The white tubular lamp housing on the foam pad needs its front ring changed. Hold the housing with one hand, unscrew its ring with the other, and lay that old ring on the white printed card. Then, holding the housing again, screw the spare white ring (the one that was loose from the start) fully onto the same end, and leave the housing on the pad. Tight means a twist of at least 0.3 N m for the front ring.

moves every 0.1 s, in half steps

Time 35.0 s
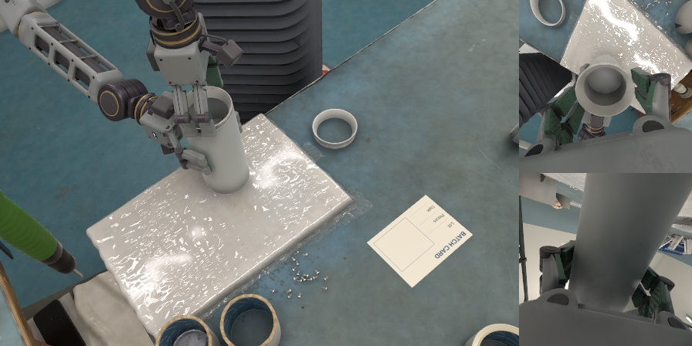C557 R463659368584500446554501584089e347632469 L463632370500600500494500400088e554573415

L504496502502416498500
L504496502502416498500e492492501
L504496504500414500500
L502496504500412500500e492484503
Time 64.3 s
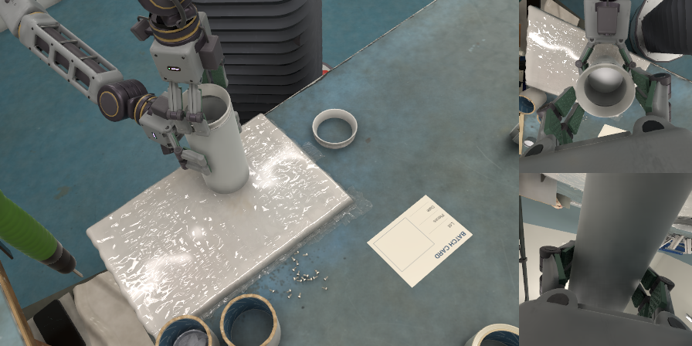C557 R463659368584500446554500584089e347632469 L463631370500600500516500599089e550560420

L502496502500432500500
L502496502500464500500
hold
hold
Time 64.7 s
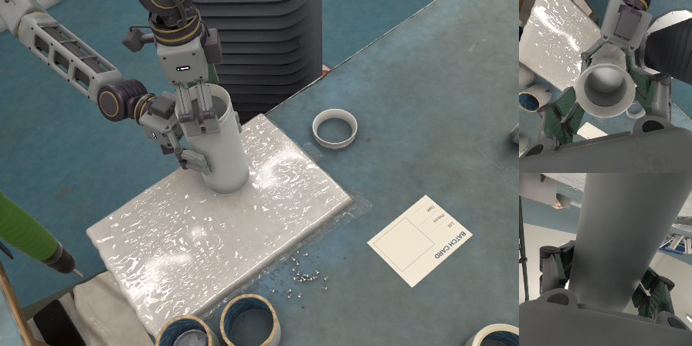C557 R463659368584500446554500584089e347632469 L463631370500600500493500600089e549557422

L502496502500500500510
hold
hold
hold
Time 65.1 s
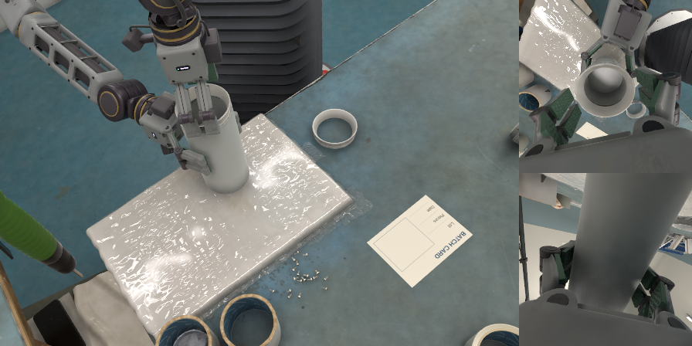C557 R463659368584500445555500584089e347632469 L463631370500600500493500600099e549557422

L502498502500506500500
L502498502500536500500
L502498502500568500500e509536483
L502498504500586500500e514552477
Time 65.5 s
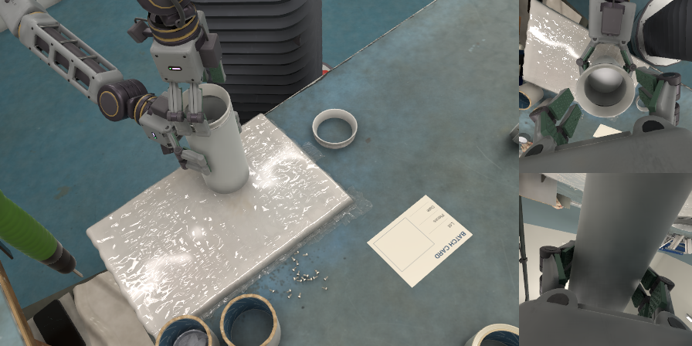C557 R463659368584500445555500584089e347632469 L463631370500600500525500597099e550560420

L504498502500588500500
L502498502500588500500
L502496502500588502500e499520490
L502498504500590502500
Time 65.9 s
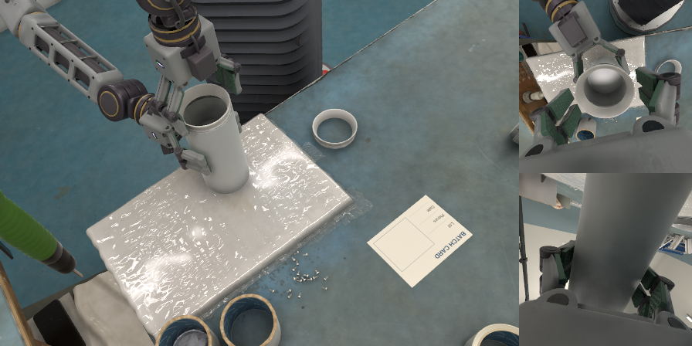C557 R463659368584500445555500584089e347632469 L463631370500600500578500563099e552567417

L502498502500590500500
L502498502500588500500e496516494
L502498502500588500500
L502496502500588500500
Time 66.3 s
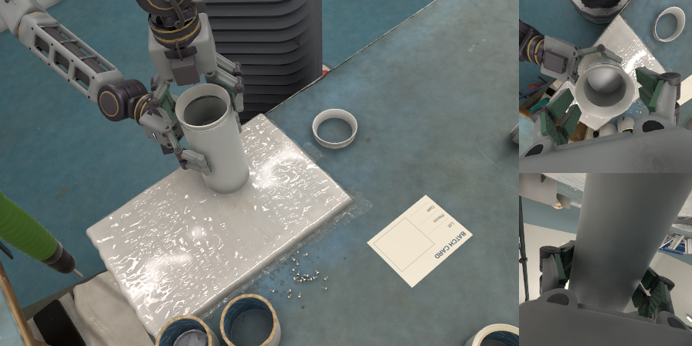C557 R463659368584500445555500584089e347632469 L463631370500600501600500503099e553570416

L502498504500586500500
L502498502500584502500e498512496
L502498502500584502500
L502496502500584500500
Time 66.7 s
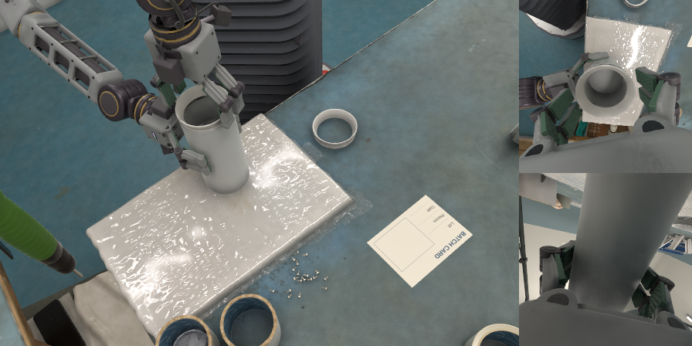C557 R463659368584500445555500584089e347632469 L463631370500600501583500445099e554572415

L502498502500584500500
L500496502500584500500e494512496
L502498502500584500500
L502496502498584502500
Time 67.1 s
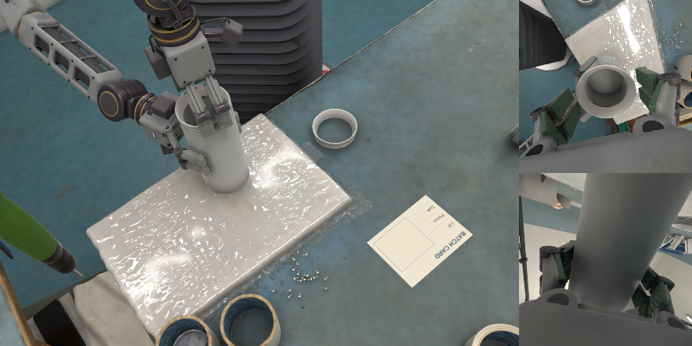C557 R463659368584500445555500584089e347632469 L463631370501600500537500407099e553575415

L502498502500584502500e496512496
L502496502500584500500
L502498502500584500500
L502498504500584500500e494512496
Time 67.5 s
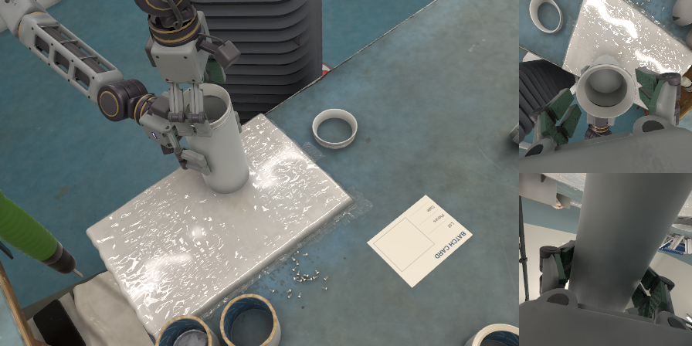C557 R463659368584500445555500584089e347632469 L463631370500600500477500403099e554578414

L502498504500584500500
L500496502500586502500
L502498502500586502500e496514496
L502498502500584500500
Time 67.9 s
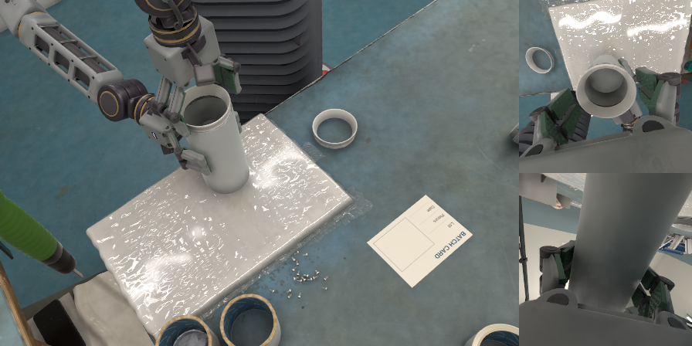C557 R463659368584500445555500584089e347632469 L463632370500600500425500434099e554580413

L502496502500584500500e494508498
L502496502500584502500
L502496502500584502500
L502498502500584500500e494508498
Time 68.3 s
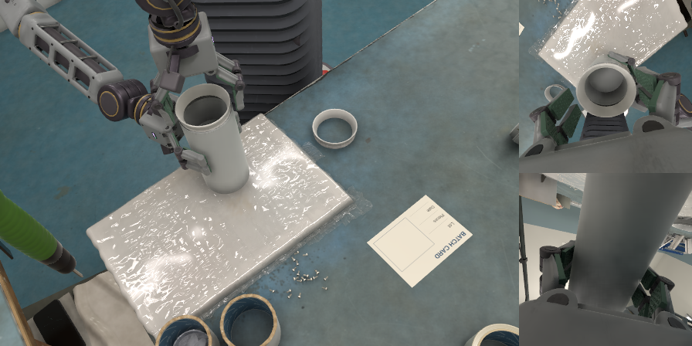C557 R463659368584500445555500584089e347632469 L463631370500600500402500481099e554582413

L500498502498584500500
L500496502498584500500
L502498504500584502500e498508498
L502498502500584500500
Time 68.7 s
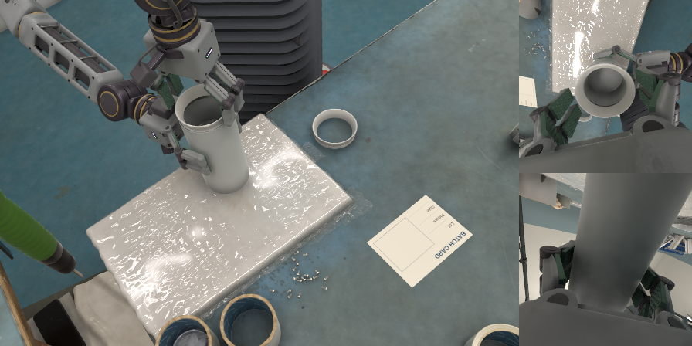C557 R463659368584500445555500584089e347632469 L463631370500600500412500548099e554583413

L502496502500584500500
L502496502500578500500
L502498502500548500500
hold
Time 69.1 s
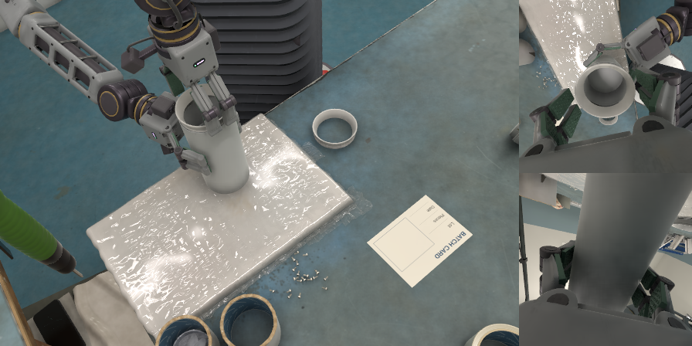C557 R463659368584500445555500584089e347632469 L463631370500600500440500580099e554585412

hold
L502496502500500500481
hold
hold
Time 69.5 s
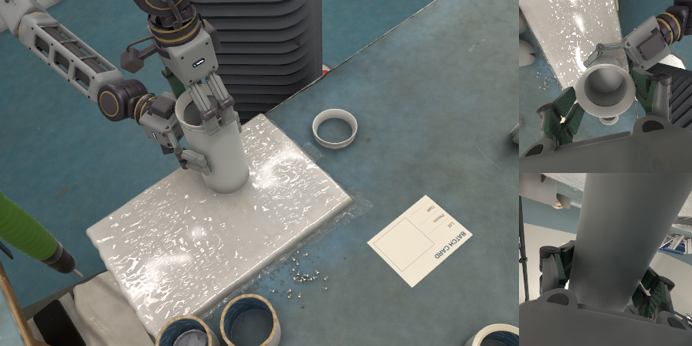C557 R463659368584500445555500584089e347632469 L463631370500600500441500581088e554585412

hold
L502498504500492502500e500490502
L502498504500462502500e500478504
L502498502500432500500
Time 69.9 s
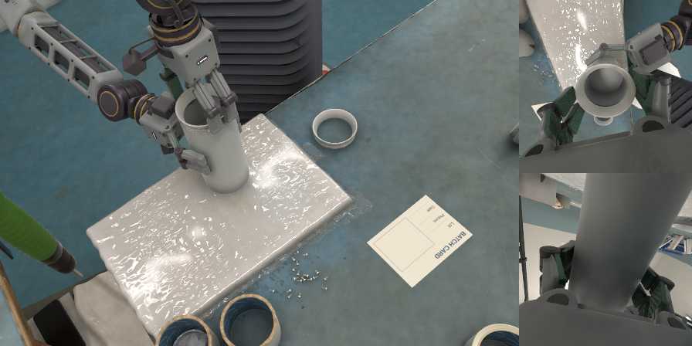C557 R463659368584500446554501584089e347632469 L463631370500600499428500569088e555582413

L502496502502418500500
L502498502500416500500e494496500
L502498502500416500500
L502498502500414500500
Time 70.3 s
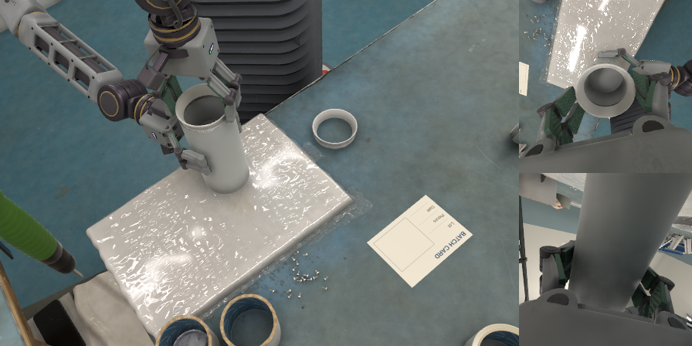C557 R463659368584500446554500584089e347632469 L463631370500600500401500516088e554580413

L502498502500414500500e494492502
L502498502500416500500
L502498502500416500500
L502496502500414500500e492492499
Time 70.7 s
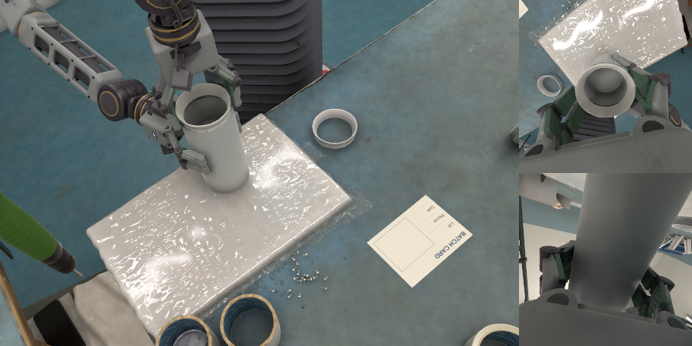C557 R463659368584500446554500584089e347632469 L463631370500600500407500463088e554579414

L502496502500414500500
L502496502500416500500
L502498502500416500500e494492502
L504496502500416500500
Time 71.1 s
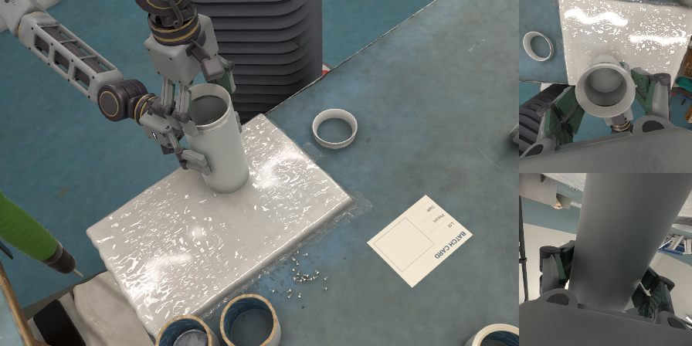C557 R463659368584500446554500584089e347632469 L463631370500600500445500416088e554576414

L504496502500416500500
L502496502500414498500e490490501
L502496502500414498500
L502496502500416500500
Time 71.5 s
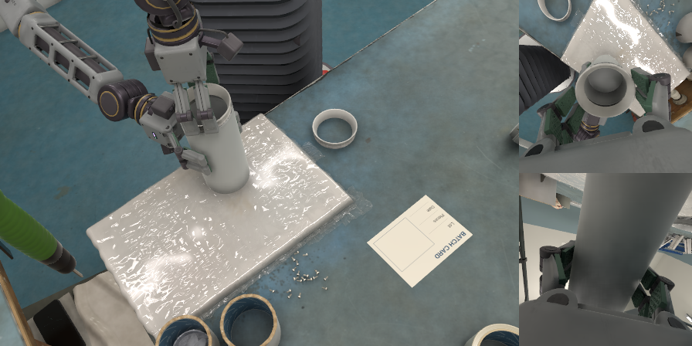C557 R463659368584500446554500584089e347632469 L463631370500600500511500401088e553574415

L504498502500416500500e494488504
L504496502500414500500
L504496504500414500500
L502496504500416500500
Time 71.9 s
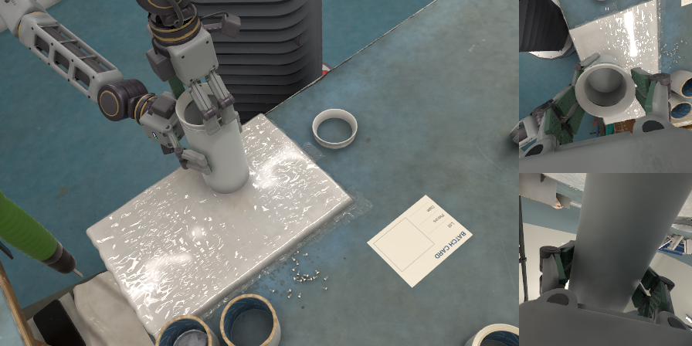C557 R463659368584500446554501584089e347632469 L463631370500600500560500420088e553571416

L502496502502414500500e490486503
L502496502502412500500
L502496504500412500500
L502496504500412500500
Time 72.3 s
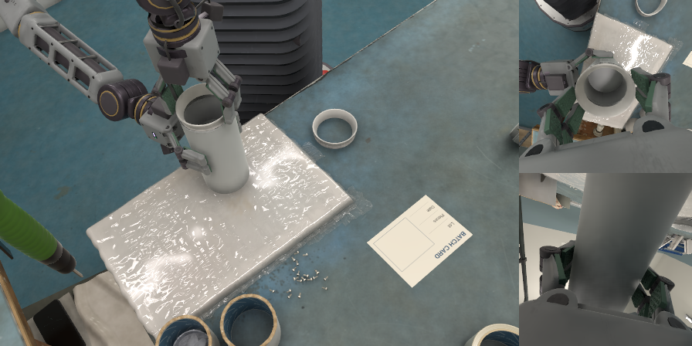C557 R463659368584500446554501584089e347632469 L463631370500600500596500471088e553568417

L502496504500410500500e490486503
L502496502500410500500
L502496504500412500500
L502496504500412500500e490486505
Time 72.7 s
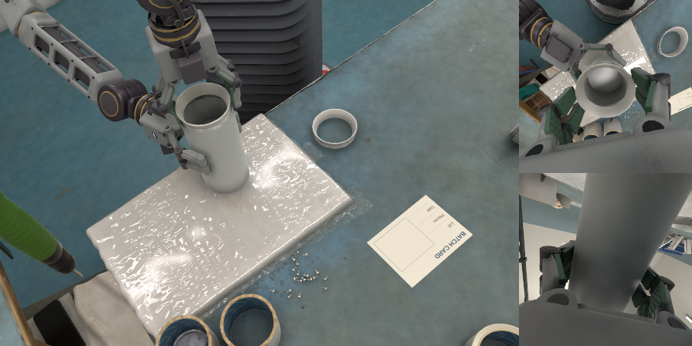C557 R463659368584500446554501584089e347632469 L463631370500600500591500541088e552566418

L502496502500412500500
L502496502500412500500e488484505
L502496502500410500500
L502496504500410500500e487484507
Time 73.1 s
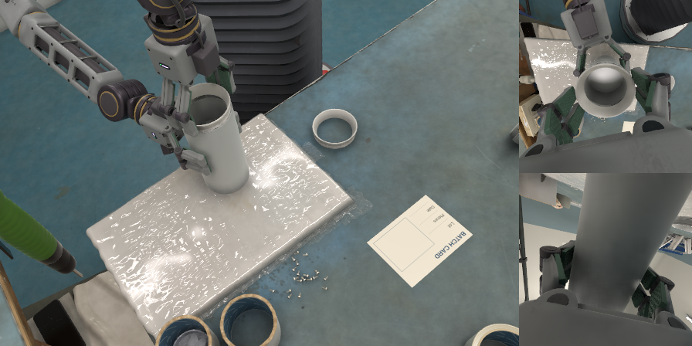C557 R463659368584500446554500584089e347632469 L463631370500600500548500588088e551562419

L502496504500412500500
L502496504500412500500e485484507
L502496502500428500500
L502496502500460500500
